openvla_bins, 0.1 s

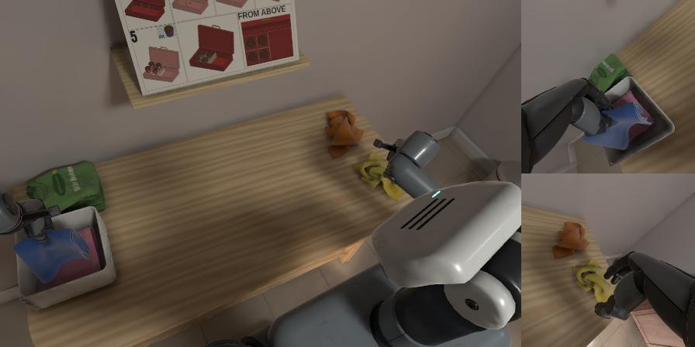R 390 -23 1044, -11 59 80, 47 -68 56, 50, tips 17 13 123, 27 80 125, 6 80 125, -16 80 121. L -490 141 793, 0 74 67, 42 61 -67, 3, tips 11 -41 121, 25 -58 124, 6 -63 124, -13 -57 121. Base. Camera 1757, 10 -58 -81

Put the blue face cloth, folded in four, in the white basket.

128 128 128 128 128 128 134 128 128 128 128 128 128 128 128 128 128 128 128 128 130 130 127 128 127 1 128 128 128 128 128 128 128 128 128 128 128 128 128 128 128
